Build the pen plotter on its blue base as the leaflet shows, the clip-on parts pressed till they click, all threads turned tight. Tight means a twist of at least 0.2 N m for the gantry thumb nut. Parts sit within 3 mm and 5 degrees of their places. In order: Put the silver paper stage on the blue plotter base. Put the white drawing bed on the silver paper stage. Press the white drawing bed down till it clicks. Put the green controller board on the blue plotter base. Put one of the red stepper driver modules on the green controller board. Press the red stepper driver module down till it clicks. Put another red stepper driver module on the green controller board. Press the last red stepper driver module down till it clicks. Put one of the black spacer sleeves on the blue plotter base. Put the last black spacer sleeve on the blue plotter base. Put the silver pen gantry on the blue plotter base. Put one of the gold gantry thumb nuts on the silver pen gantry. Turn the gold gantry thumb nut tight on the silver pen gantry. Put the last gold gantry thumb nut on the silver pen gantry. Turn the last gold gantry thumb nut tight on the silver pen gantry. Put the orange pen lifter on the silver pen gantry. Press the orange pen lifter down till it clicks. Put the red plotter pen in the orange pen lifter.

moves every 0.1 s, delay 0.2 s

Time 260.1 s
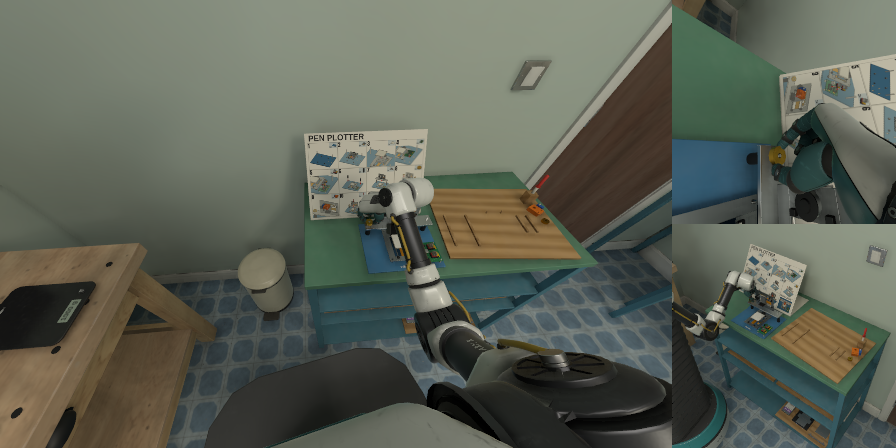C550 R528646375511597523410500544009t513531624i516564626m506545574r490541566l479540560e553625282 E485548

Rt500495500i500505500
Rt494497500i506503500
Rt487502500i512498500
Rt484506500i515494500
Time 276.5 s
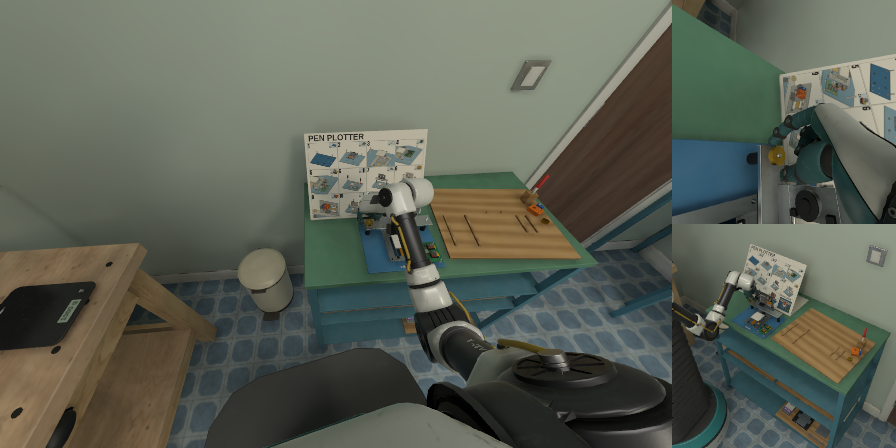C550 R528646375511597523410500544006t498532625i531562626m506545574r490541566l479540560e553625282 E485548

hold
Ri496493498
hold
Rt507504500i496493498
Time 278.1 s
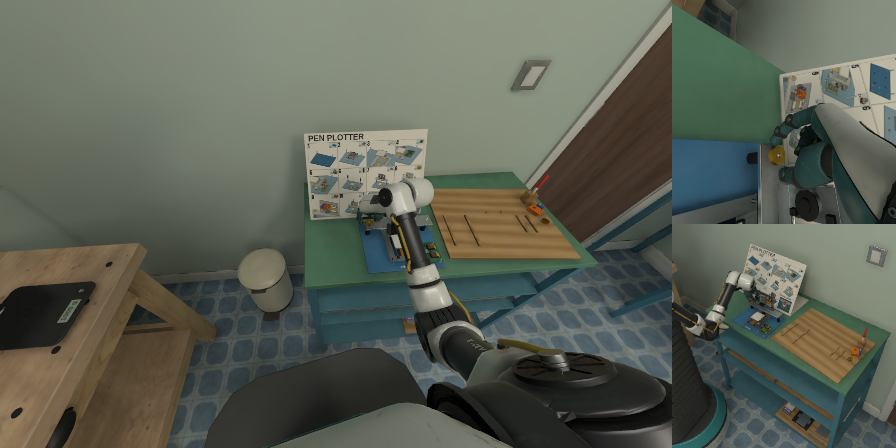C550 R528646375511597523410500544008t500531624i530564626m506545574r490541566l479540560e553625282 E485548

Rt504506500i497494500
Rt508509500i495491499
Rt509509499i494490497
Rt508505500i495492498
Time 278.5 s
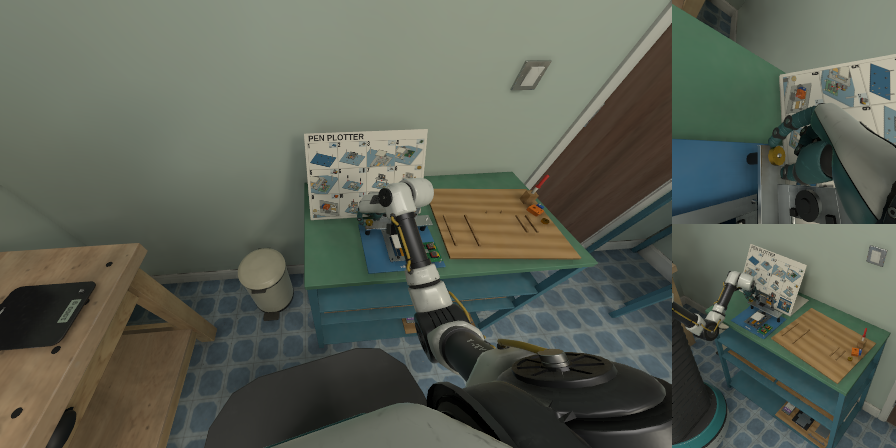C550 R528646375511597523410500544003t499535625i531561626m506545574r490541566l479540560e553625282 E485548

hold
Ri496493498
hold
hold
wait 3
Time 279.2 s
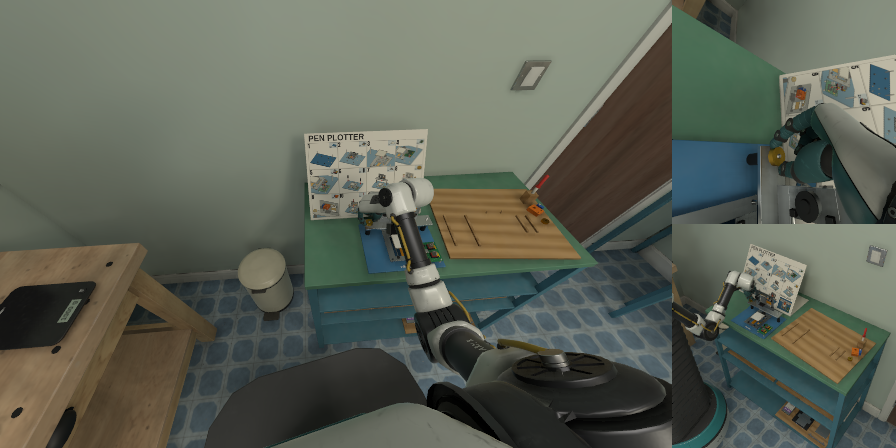C550 R528646375511597523410499544001t503536625i528560626m506545574r490541566l479540560e553625282 E485548

hold
Rt504505499i498493497
Rt499500500i501499499
Rt496496500i504502500
Rt498495500i502503500
Rt503493500i496506500
Rt510492500i490507500
Rt513493500i486506500
Rt499501500i501499500
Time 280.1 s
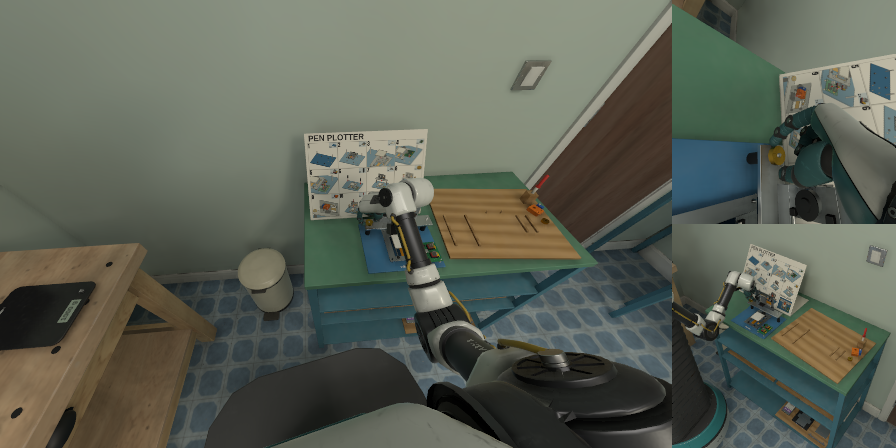C550 R528646375511597523410500544009t502531625i528565626m506545574r490541566l479540560e553625282 E485548

Rt501500500i498500500m500499500
Rt504498499i495500499r500499500l500499499
Ri492502499
R499499499500498501500
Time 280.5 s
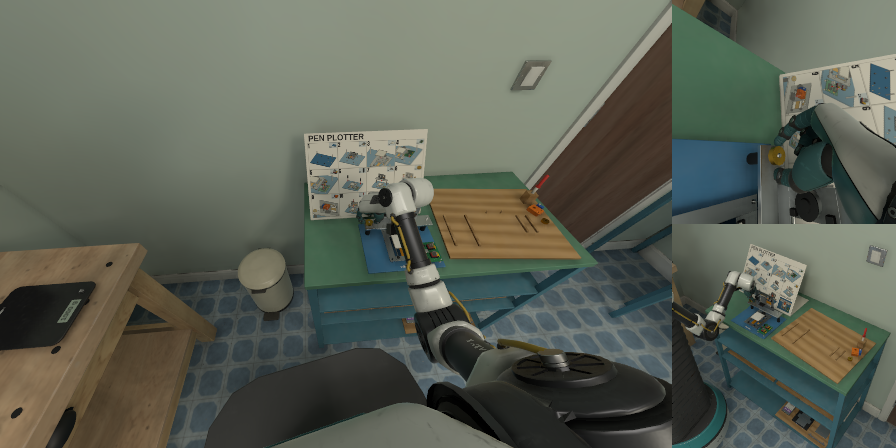C550 R528646375511597523410500544013t508528625i522567626m506544574r490541566l479540560e553625282 E485548

R499499498501495501500
R500498498501493501500i499500500
R499498498501495501500
hold
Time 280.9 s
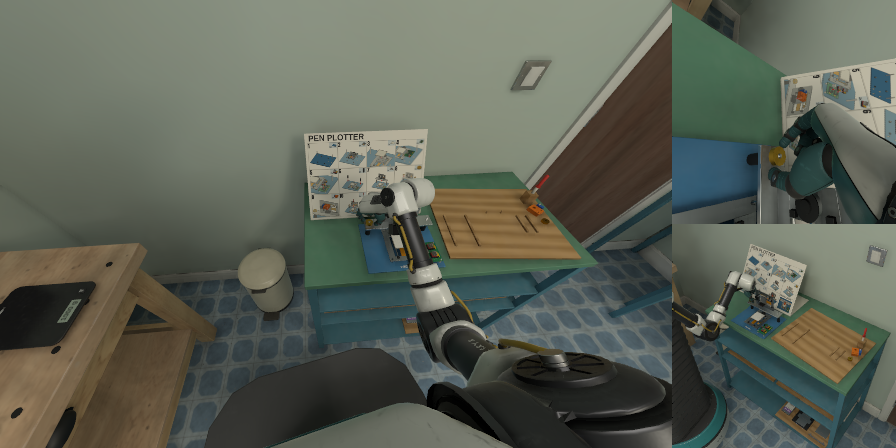C550 R528646375509597524408498540017t514525624i516569625m506544574r490540566l479539560e554625282 E485548

hold
R500498499
Rt500504500i500495500
R500499499
Ri500495500
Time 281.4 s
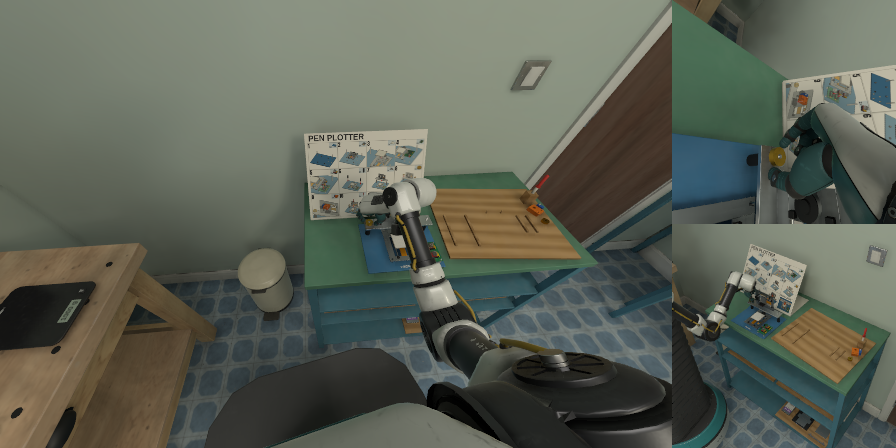C550 R528646375507597525407497537017t514525624i515569625m506544574r490540566l479539559e556625282 E485548

Rt500503501i500499500
R499499499t500503501
Rt501502500i501495499
Rt502514495i503482494m500500498r500500498l500500498
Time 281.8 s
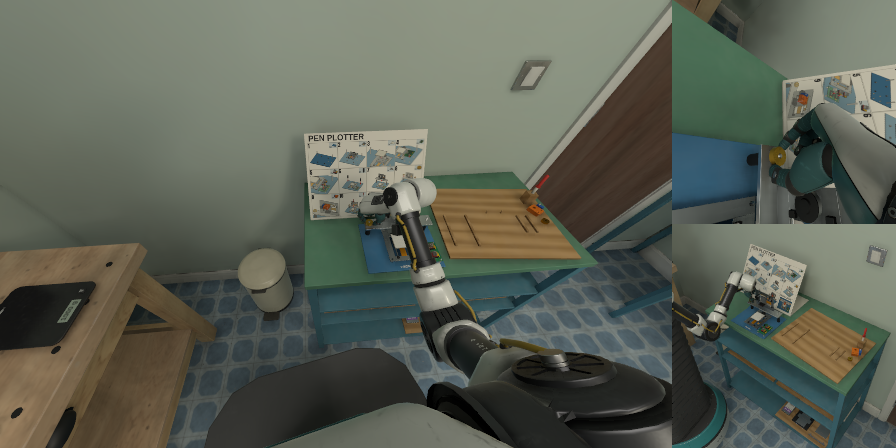C550 R528646375507597525407497537011t515528625i515566626m506544574r490540566l479539559e556625282 E485548

Rt503525490i505472489m500500497r500500497l501500497
Rt504530487i506468485m500500497
Ri506469486m500500497r500500497l501501497
Rt504530488m500500497r500500497
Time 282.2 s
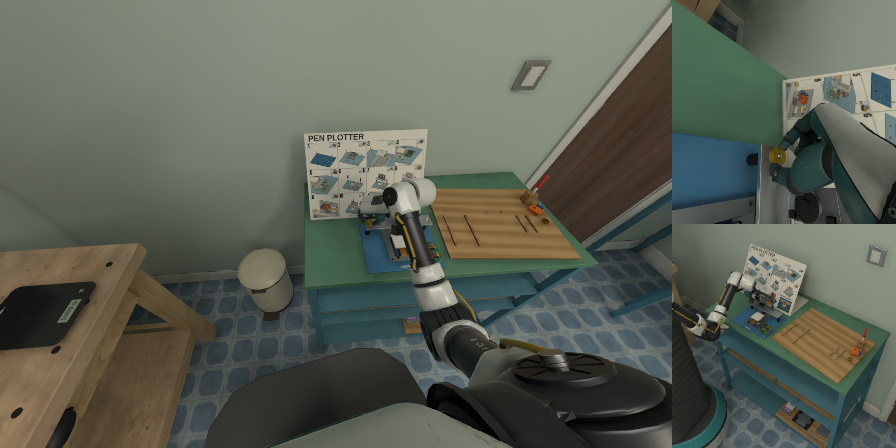C550 R528646375507597525407498537008t515530624i515563625m507544572r490540564l479539557e556625282 E485548

Ri506469486m500500497l501500498
Rm500500497r500500497l500500498
R499499498500501500500
R499499498500505500500m500500497r500501497l500500498
R499499498500508500500
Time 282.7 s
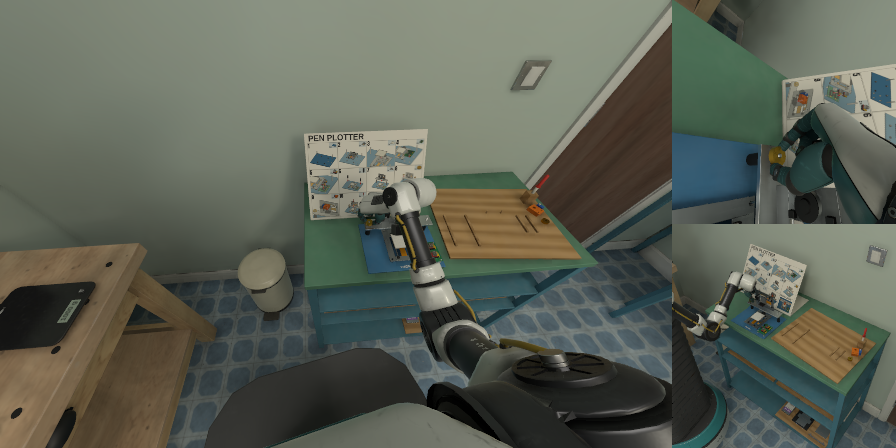C550 R528646375507596525407497537008t514531624i515563625m507544568r490540561l479540554e556625282 E485548

R499498498500510500500m500500497r500501498l500501498
R499498498500510500500
R499499499500509500500
R499499499500509500500t505528488i505471487m500501498r499501499l500501499
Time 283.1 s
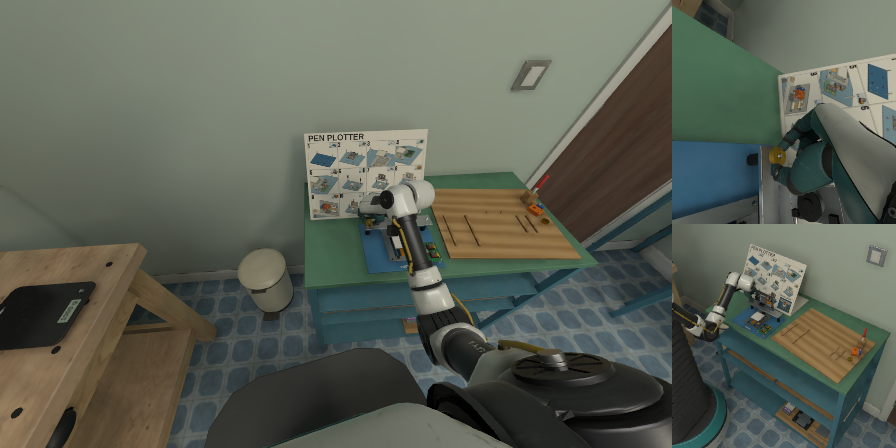C550 R528646375510597524411497546008t513531624i515563625m507544565r490541558l479540552e554626281 E485548

R499499499500510500500t505521492i504479492
R500499499500510500500t505513496i502486496r500501499l500501499
R499499499500509499500t506516495i501483494r500501499
R499499499500508499500t506520494i501480493
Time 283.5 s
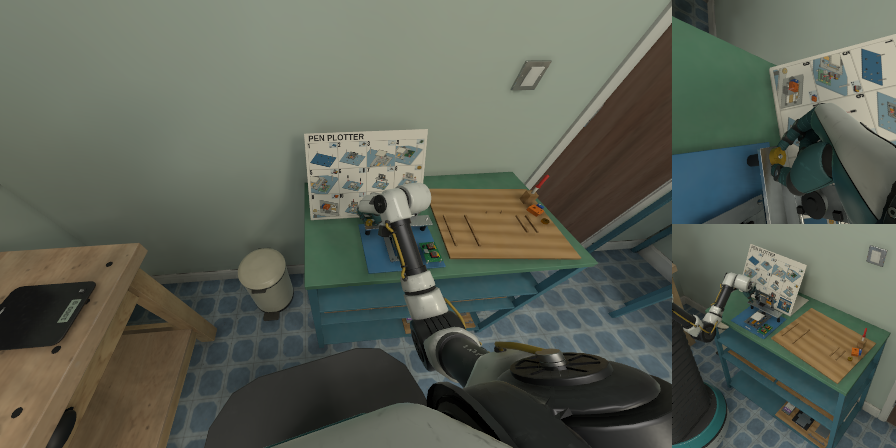C550 R528646375512597522419497558008t513531624i517562625m507545563r490541557l478541551e550627279 E485548

Rt506523492i503477491r500501499
Rt506526490i504474489
Rt507529488i505471487
Rt506530487i503470486
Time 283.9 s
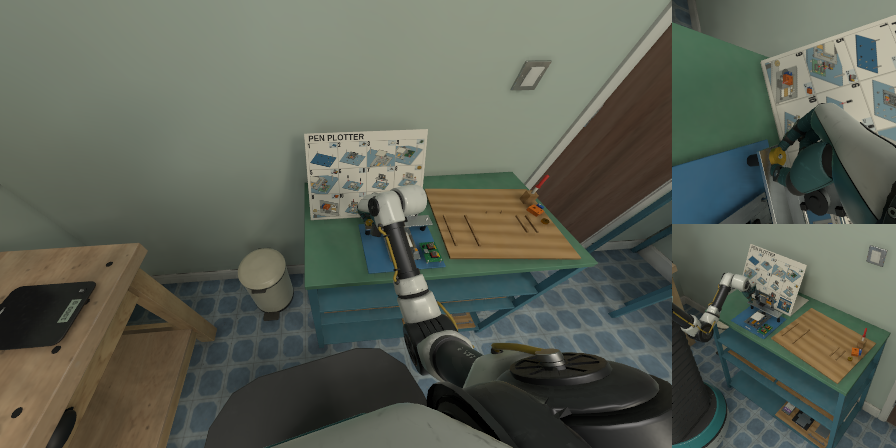C550 R528646375515597521425497567009t514530624i516563625m507545562r490542556l478542550e547628278 E485548

R499499498500501500500i504470486
R499499499500504500500t507530487
R499499499500507500500
R499499499500508499500
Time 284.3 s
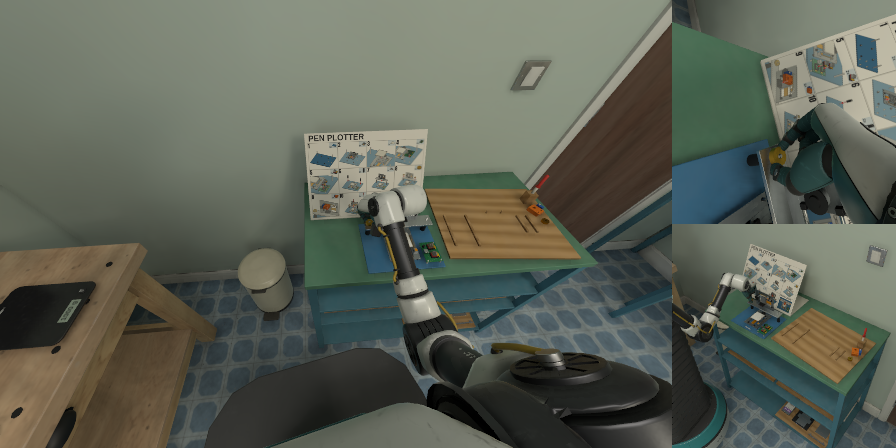C550 R528646375515597521426497567008t514531624i516563625m507545562r490543555l478542550e547628278 E485548

R499499499500508499500
R499499499500508500500
R499499499500508500500
R499499499500508500500
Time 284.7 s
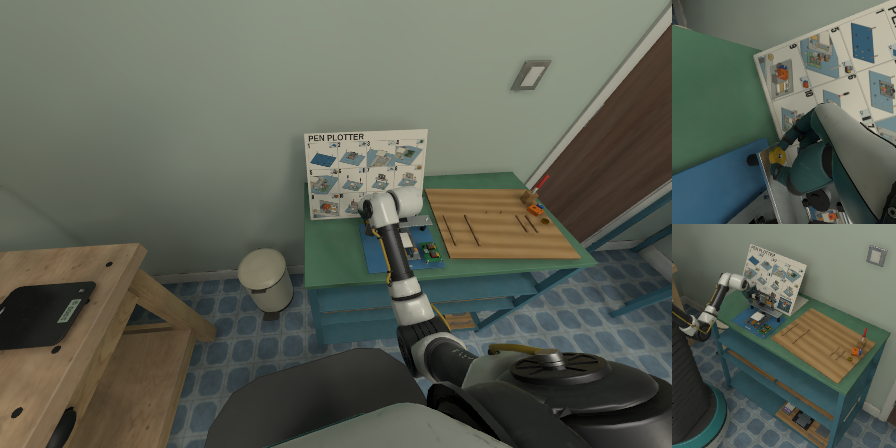C550 R528646375517597519433497574008t514531624i517562625m507545562r490543555l478542550e543629277 E485548

R499499499500506499500
R499499499500503499500
hold
hold
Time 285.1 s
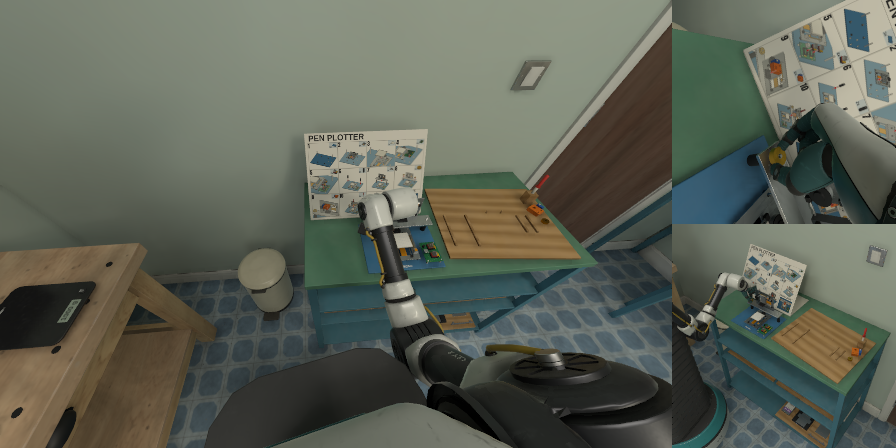C550 R528646375519597517441497581008t514531624i517562625m507545562r490543555l478542550e540629276 E485548

R499499499500503500500t509530487
R499499499500506500500
R499499499500508500500
R499499499500508500500
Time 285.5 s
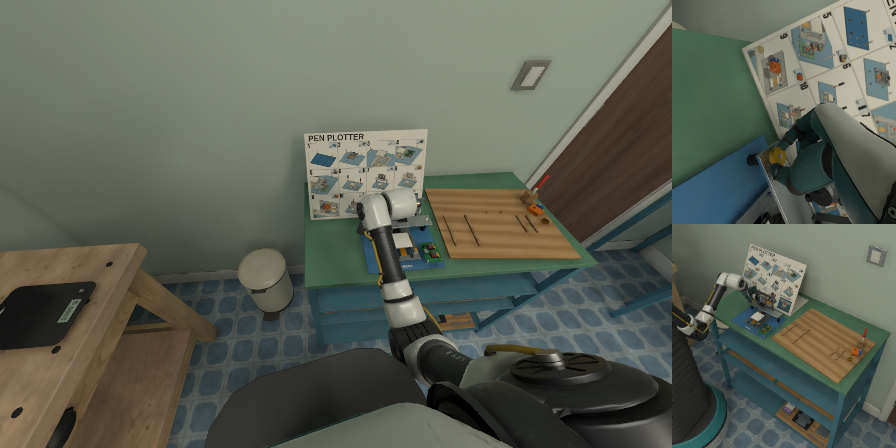C550 R528646375520597517443497582008t514531624i517562625m507545562r490543555l478542550e539629276 E485548

R499499499500507500500
R499499499500507500500
R499499499500507499500
R499499499500507499500
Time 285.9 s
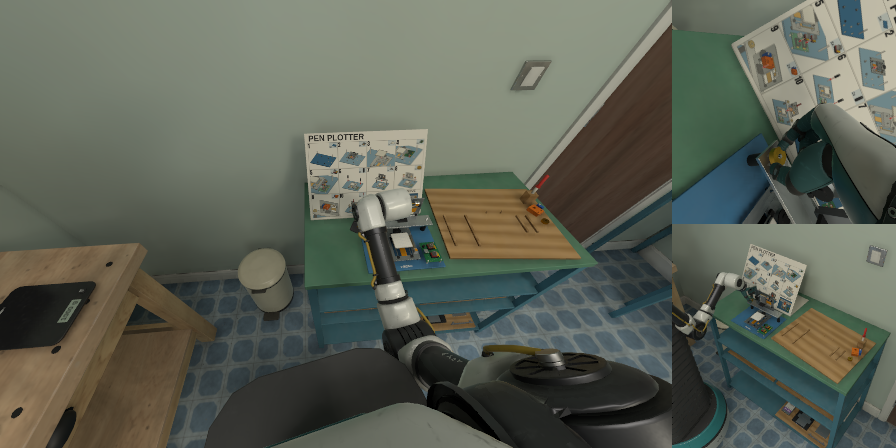C550 R528646375521597515452497588008t515531624i517562625m507545562r490543555l478542550e536630275 E485548

R499499499500507500500
R499499499500508500500
R499499499500508500500
R499499499500507500500
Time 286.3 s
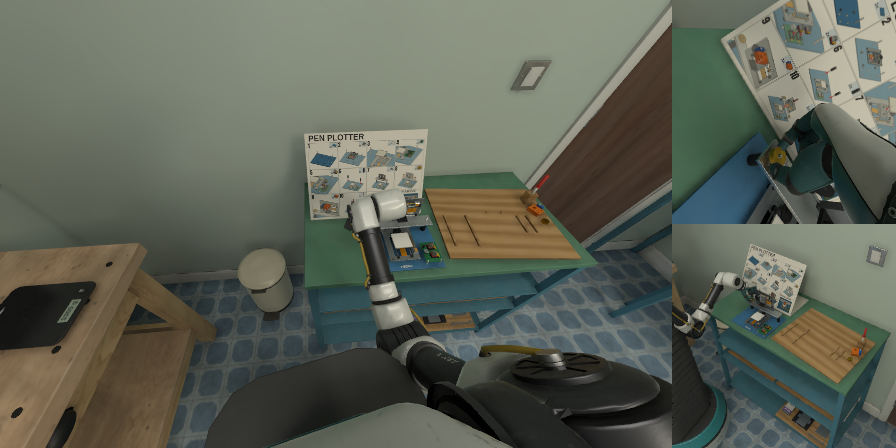C550 R528646375523597513461497592008t515531624i517562625m507545562r490543555l478542550e533629275 E485548

hold
hold
Rt507523491i503477491
Rt502508498i500492498
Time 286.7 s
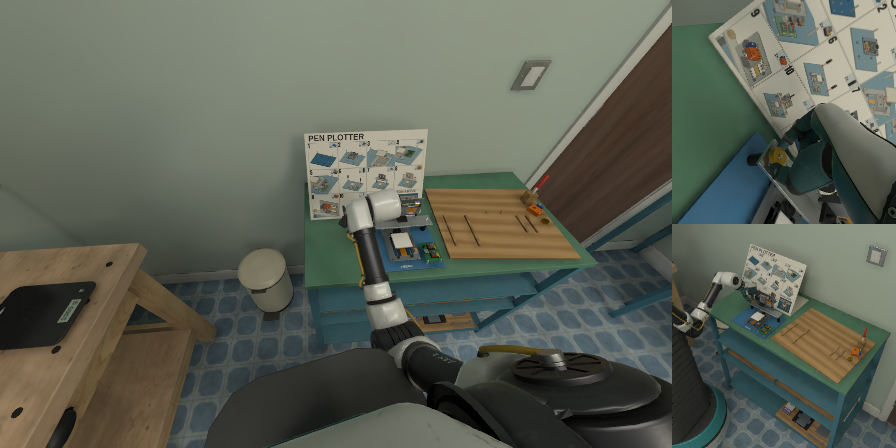C550 R528646375523597510470497595008t515531624i517562625m507545562r490543555l478542550e530629275 E485548

R499499499t500499500i500501500
Rt500497500i500503500
Rt500495500i500505500
Rt501496500
hold
Ri500503500
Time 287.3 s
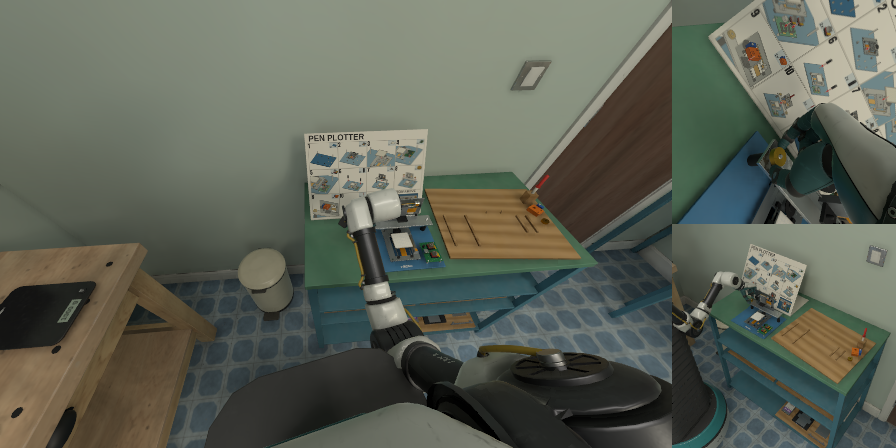C550 R528646375523597510470497595014t514527624i517566625m507545562r490543555l478542550e530629275 E485548

hold
R500498499500493499500
R500497499500486499500i500502500
R500497499500483500500
R500497499500483501500i499499500m500499504r500499504l500499503
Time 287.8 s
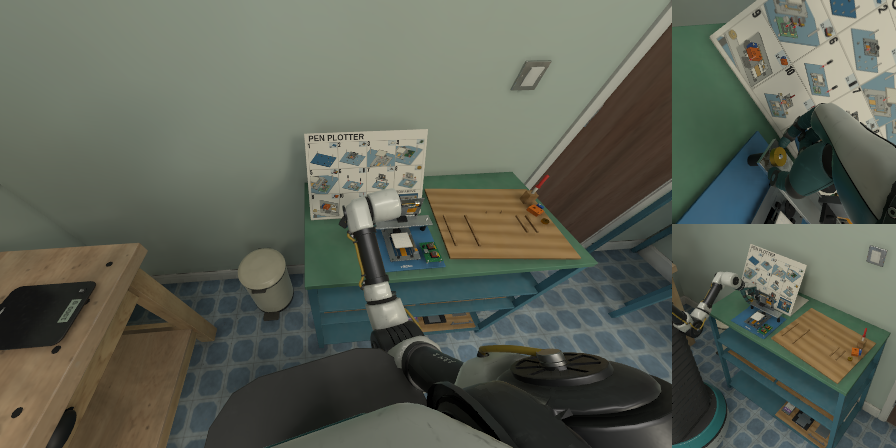C550 R528646375523597511466497594017t515525624i517569625m507545562r490543555l478542550e531629275 E485548

R500497498500483500500m500498507
R500498498500482500500i499499500m500498508r500498507l501498506
R500498499500482500500m499499507r500499504l500499503
R500498499500483501500m499500505
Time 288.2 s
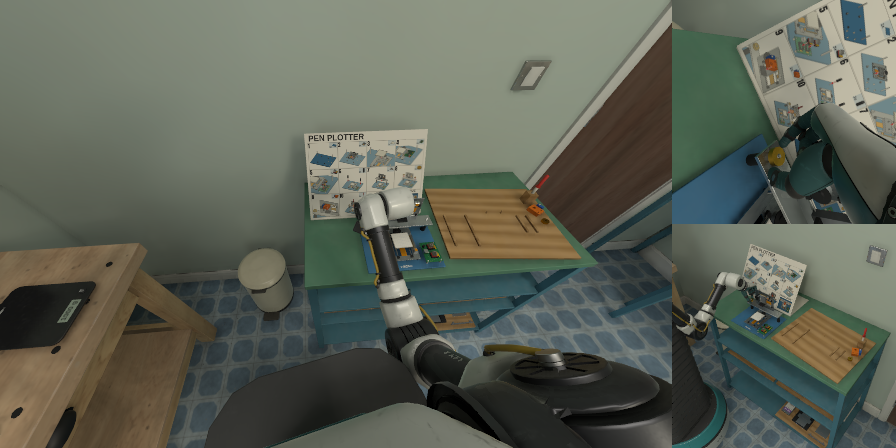C550 R528646375520597516444498583017t515525624i516569625m507544566r490542558l478541553e539629276 E485548

R500498499500483501500m500500502r500500502l501499503
R500498498501484501500m500501502
R500498499501490500500r500500502
R500498499500496500500r500500502l500500502
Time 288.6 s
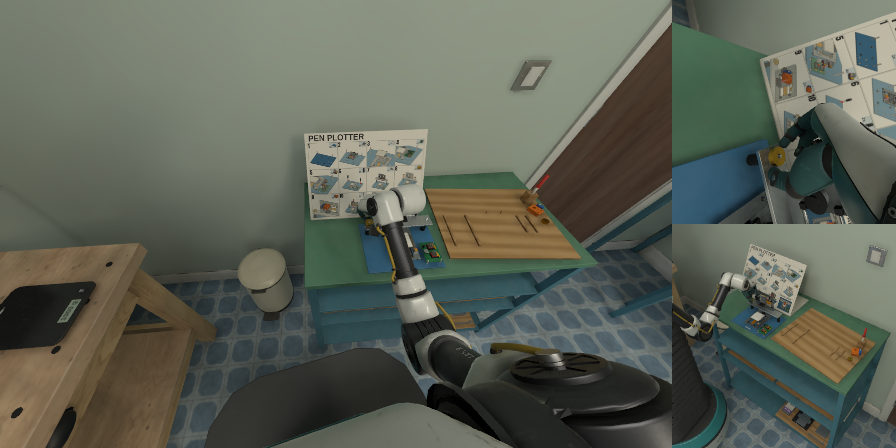C550 R528646375515597521424498565016t515525624i516569625m506543573r490541563l478540556e547628278 E485548

hold
hold
Rr500500501
hold
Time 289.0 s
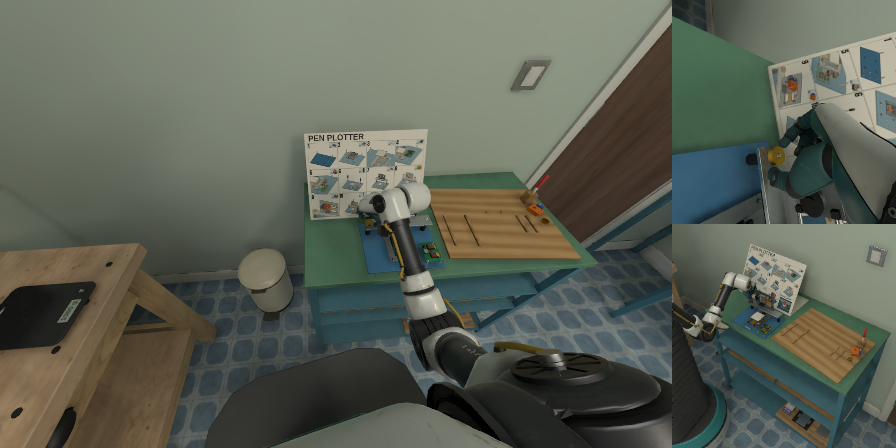C550 R528646375513597523419497558017t515525624i516569625m506543574r490541565l479539560e550627279 E485548

R499499499
hold
R499499499
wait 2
R500498499500496500500
R500498498500491500500
R500498499500489500500
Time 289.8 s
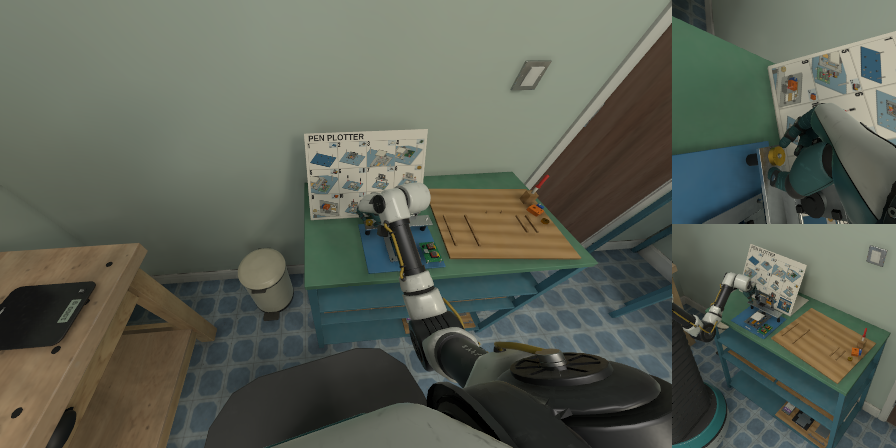C550 R528646375513597523418497558017t515525624i516569625m506544574r490541566l479539560e550627279 E485548

R500498499500490500500
R500498499500494500500
hold
hold
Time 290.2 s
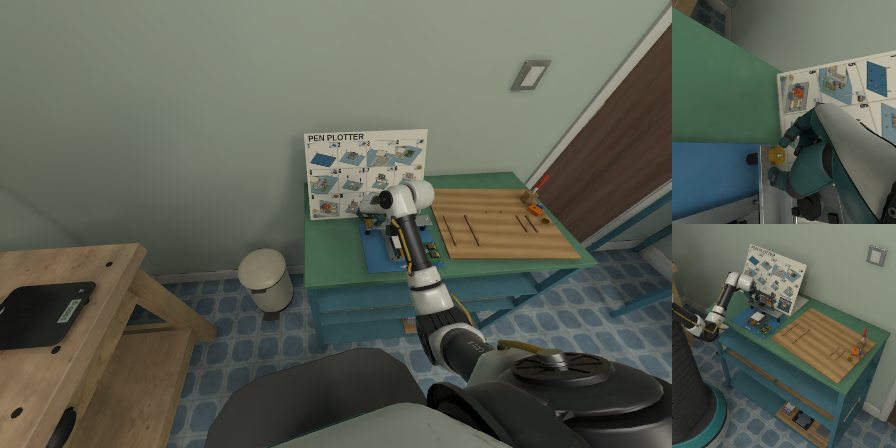C550 R529646375510597524411498545017t515525624i516569625m506544574r490541566l479539560e554626281 E485548

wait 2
R498499499t500504500i499496500
R498499498
R498499498
Rt500503500i500495500
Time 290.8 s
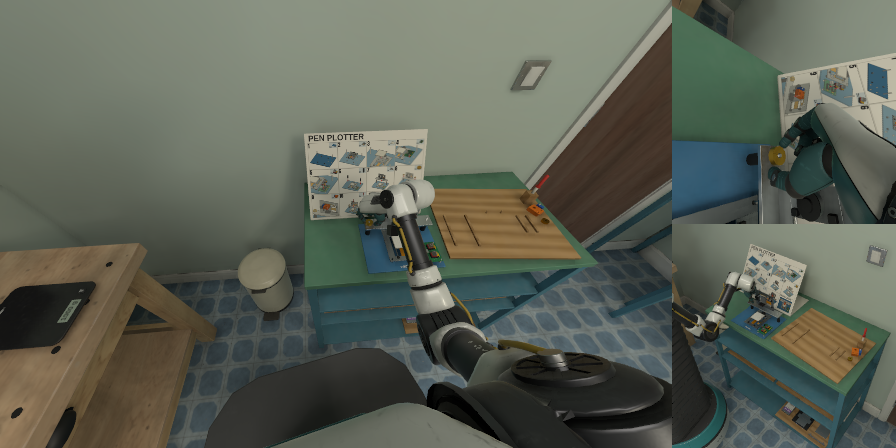C550 R528646375509597524411497545015t515526624i515567625m506544574r490541566l479539560e554626281 E485548

Rt500503500
Ri500497500
Rt501504499i501494498
Rt502516495i503482494m500500498r500500498l500501498
Rt503527490i505472488m500500497r500500497l501500497
Rt504530488i506470486m500500497
Rt504530488i506470486m500500497r500500497l501500497
Ri505470486m500500497r500500497
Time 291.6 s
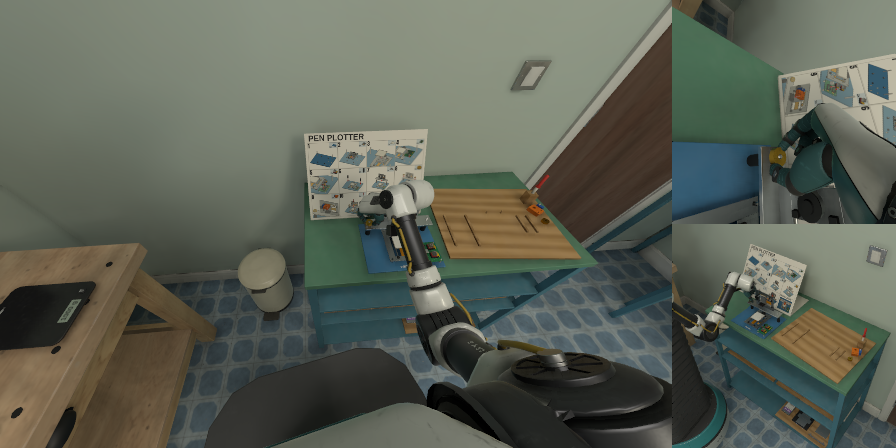C550 R528646375509597524411497545008t515530624i516562625m506544572r490541564l479539558e554626281 E485548

Rm500500497l500500498
R500499499501504500500t504527489i505473488m500500497r500500497l500500498
R499499499501508500500t503519494i504481493m500500497l500500498
R499499499500509500500t502515496i502485495m500500497r499500497l500501498
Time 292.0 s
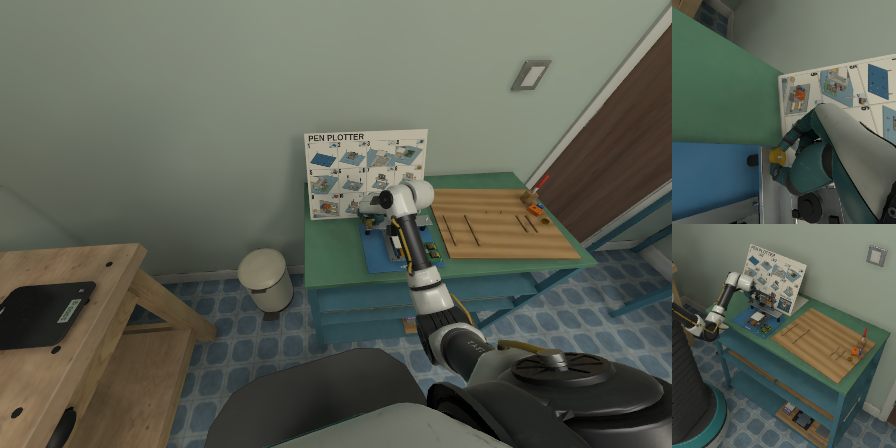C550 R528646375509597524411497545008t515531624i515562625m506544568r491540561l479539555e554626281 E485548

R499499499500509500500t502513496i501486495m500500497r499501497l500501498
R499499499500510500500t503517495i501483494m500500497l500501498
R499499499500510500500t504516495i502485495m500501498
R499499500500509499500t506519494i503481494m500501498r500501499l500501499
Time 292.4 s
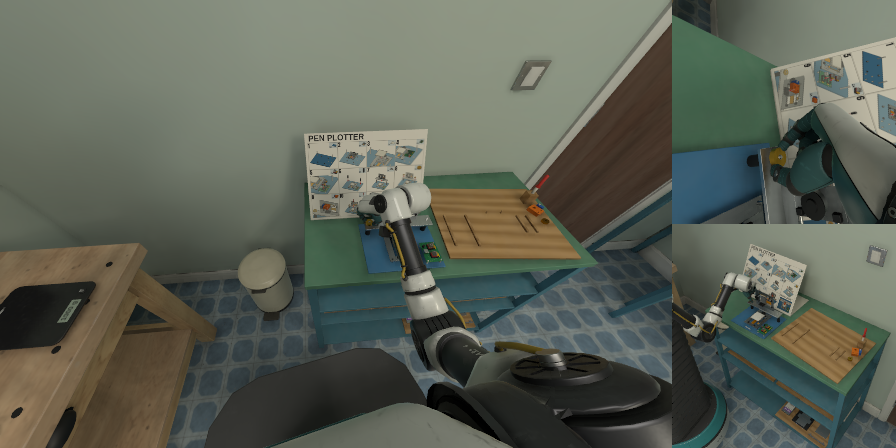C550 R528646375512597523418497557009t513530624i516562625m506544565r490541557l479540552e551627279 E485548

R500498500500509499500t507522492i504479492
R500498500500510500500t507525491i504476490r500502499
R499499499500510500500t508528489i504473488
Rt508531487i503471486
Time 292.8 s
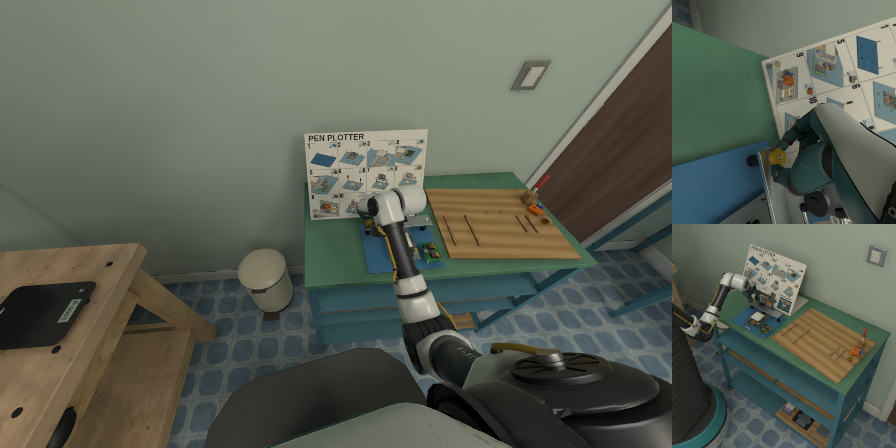C550 R528646376515597521426497567009t513530624i518562625m506545562r490542556l478541551e547628278 E485548

hold
Rt509532487i505472487
hold
R500499499500501500500
R499499499500504500500
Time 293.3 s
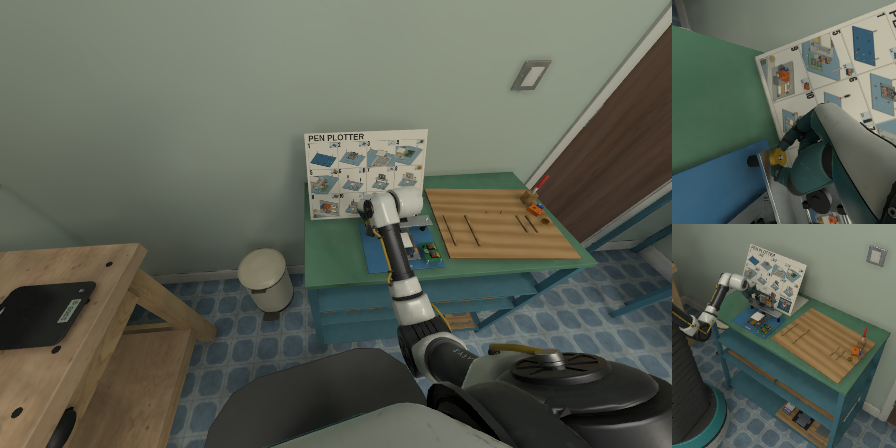C550 R528646375517597520431497572008t512530624i517562625m506545562r490543556l478541551e544629277 E485548

R499499499500506499500
R499499499500508499500t510531487i504471487
R499499499500508500500
R499499500500508500500
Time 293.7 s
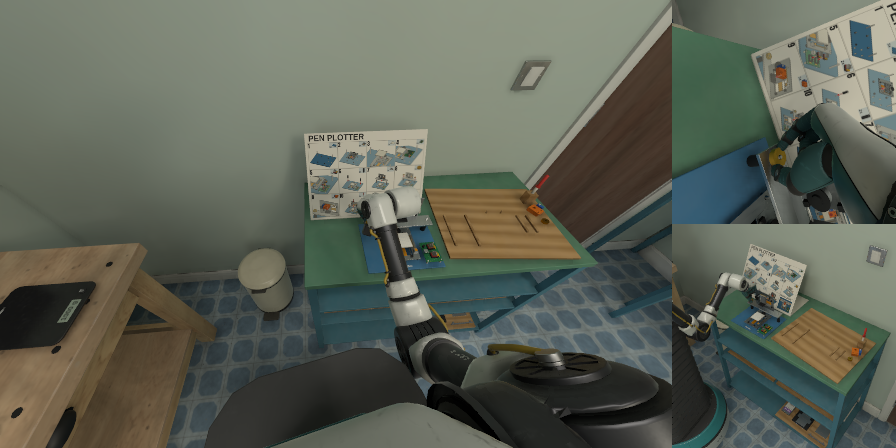C550 R528646375518597519435497576008t512530624i518562625m506545562r490543556l478541551e543629277 E485548

R499499500500508500500
R499499500500508499500
R500499500500508499500
Rt510532486i505472487
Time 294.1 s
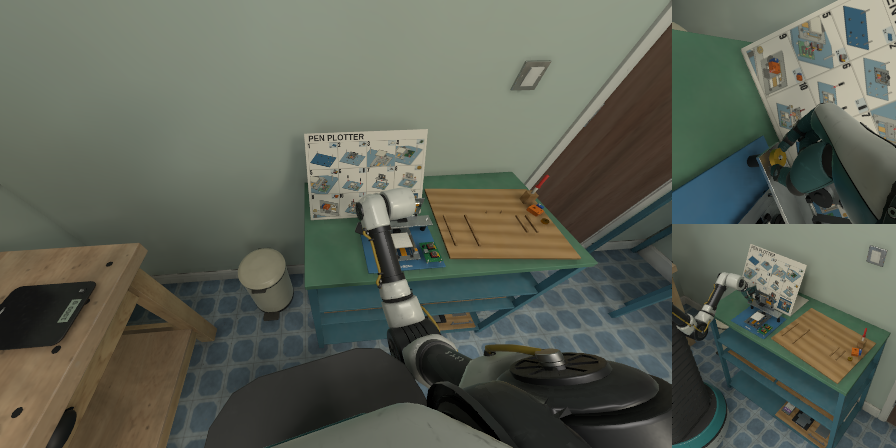C550 R528646376520597517444497583008t513530624i515561625m506545562r490543556l478541551e539629276 E485548

hold
R500499499
R499499499
R498499499500501500500
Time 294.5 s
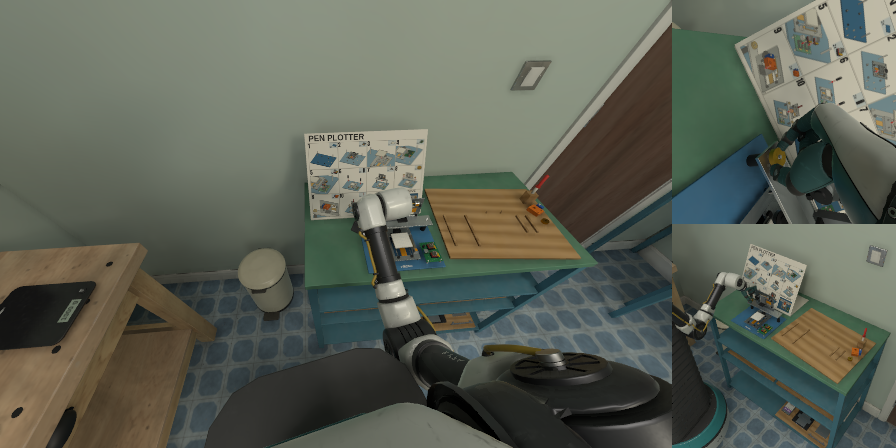C550 R528646376521596516449497586008t514530624i518562625m506545562r490543556l478541551e537629276 E485548

R498499499500504500500
R499499499500507500500
R499499499500508500500t511532486
R499499500500508500500
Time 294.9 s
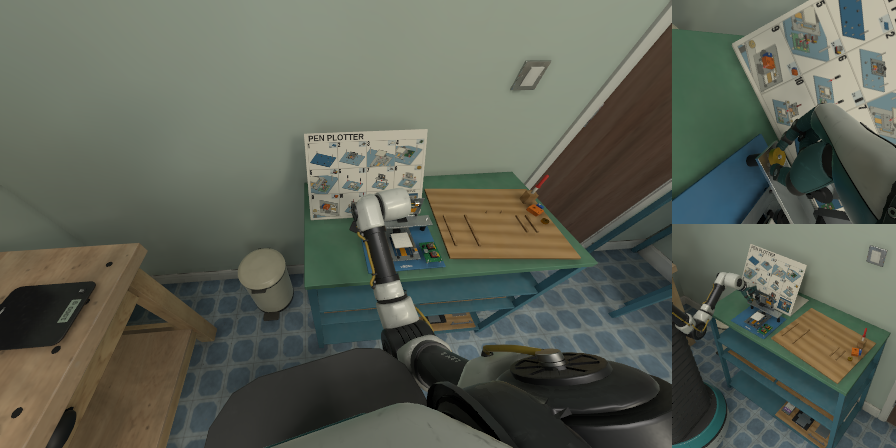C550 R528646376522596515452497588008t514530624i518562625m506545562r490543556l478541551e536629276 E485548

R499499500500508500500
R499499499500508500500
R498499499500508499500
R498499500500508499500t514532486i503472487
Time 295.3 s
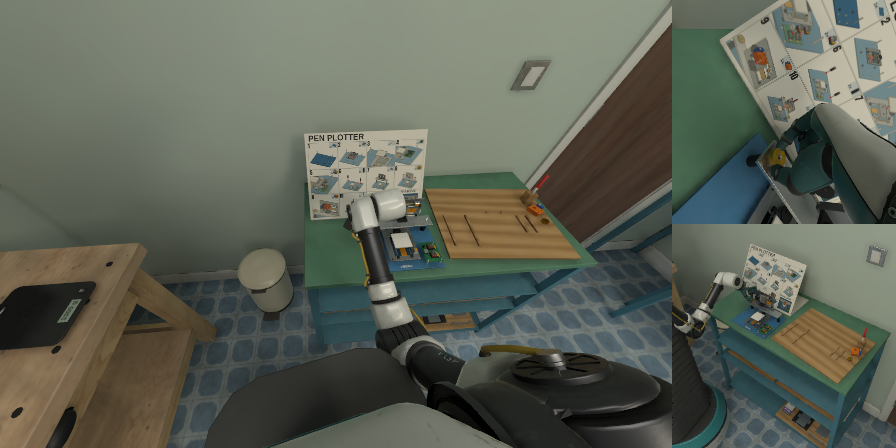C550 R528646376523597513462497592008t513530624i518561625m506545562r490543556l478541551e533629275 E485548

hold
R499499499500502500500
Ri505474489
hold
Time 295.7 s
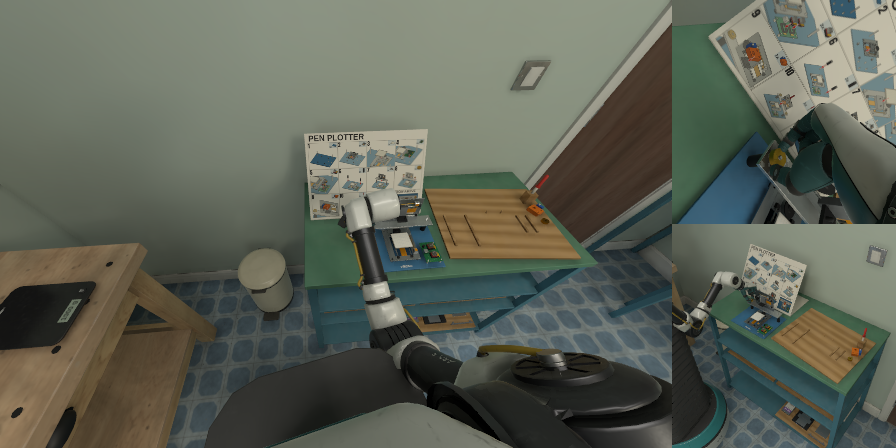C550 R528646376524596511469497595009t514530624i515561625m506545562r490543556l478541551e530629275 E485548

Rt510525490i503480492
Rt504509498i501493498
Rt500499500i500501500
Rt500497500i500503500
Rt501495500i500505500
Rt502495500i500506500m500499505r500498504l500500503
Rm500499506r500499503l500499503
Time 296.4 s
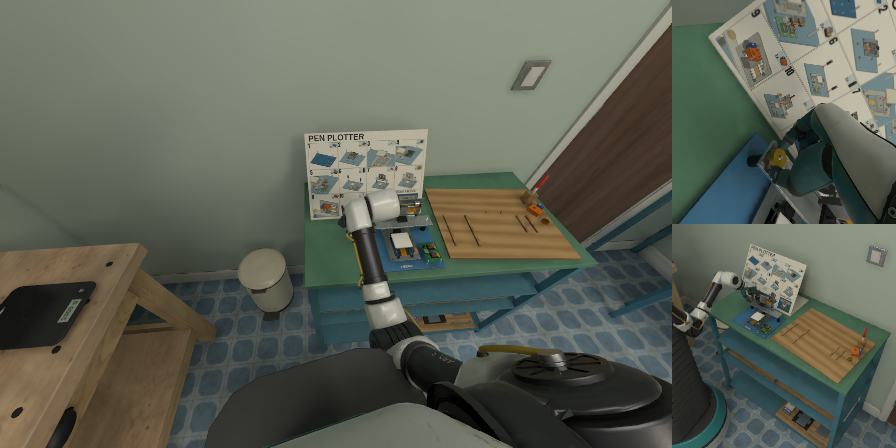C550 R528646376524596511470497595013t513527624i515564625m506545562r490543556l478541551e530629275 E485548

Rt502497500i499502500m500500506r500498507l501498506
R499498499500499500500t501500500m500500506r500500504l500499503
R500497499500493500500t500501500i500499500m500500506r500500504l500500503
R500496499500487500500t500502500m500499504r500500502l500500502
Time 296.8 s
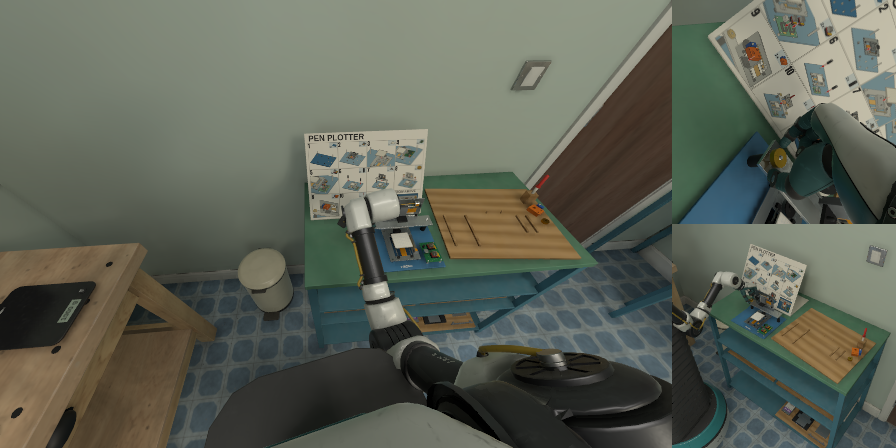C550 R528646376524597510470497595019t515523624i515569625m507544568r490541561l478540556e530629275 E485548

R500497498500484500500m500500502r500500502
R500498498500483500500m500500501r500500502
R500498498500483500500r500500502l501500501
R500498498500483501500r500499501
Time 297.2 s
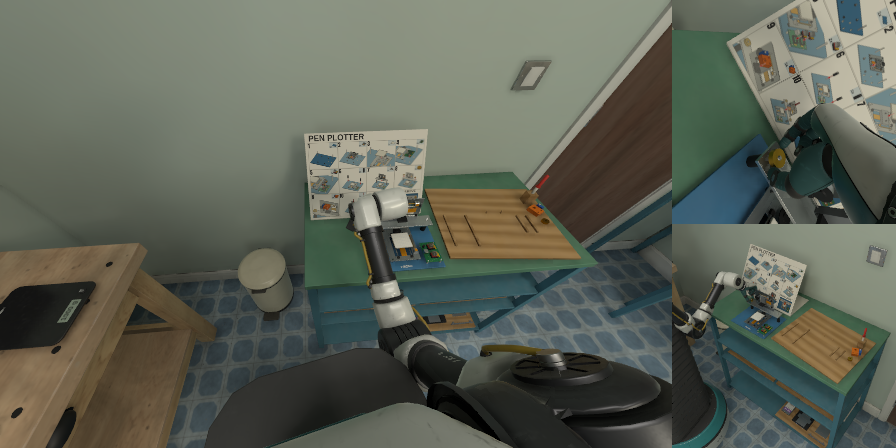C550 R528646376522596514452498588017t515525624i515569625m507543573r490541564l478540558e534629276 E485548

R500498498500483501500r500499501
R500498499500483500500l500499501
R500498499500483500500
R501498499500483501500
